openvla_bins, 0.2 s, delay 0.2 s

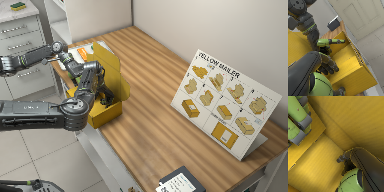R -210 54 1271, -28 91 31, 65 -5 75, 68, tips 15 -12 123, 15 97 126, 6 44 75, -10 40 66, -22 39 60. L -313 -37 1340, 22 86 46, -66 -22 72, 39, tips 16 -24 123, 21 -76 125, 4 -78 124, -12 -84 121, -27 -86 109. Base. Camera 1761, 0 -76 -65

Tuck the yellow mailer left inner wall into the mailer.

128 128 128 128 128 128 173 128 128 128 128 128 128 128 128 128 128 128 128 128 128 128 129 130 133 146 124 123 133 128 122 128 128 127 128 128 125 129 128 130 128 128 130 128 128 128 128
